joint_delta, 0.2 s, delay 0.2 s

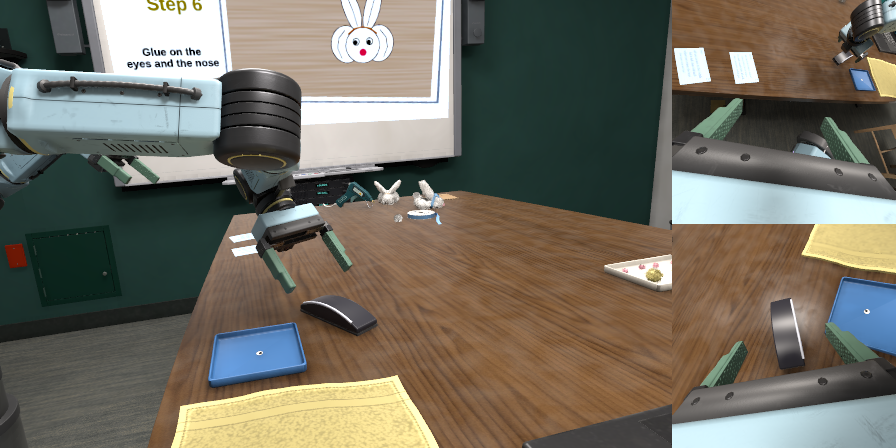R joints 82 60 -103 107 61 -114 -25, 370 -451 68, -19 -69 -70, -96 28 -1, 110. L joints 52 40 -41 121 -101 73 5, 429 67 213, 26 -71 -65, -89 -44 13, 110. Torso joints 180. Camera -171 -833 298, 82 52 -22, 52 -85 -7

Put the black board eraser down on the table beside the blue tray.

R630456407514598492540500 L505501498500503500503500 T497
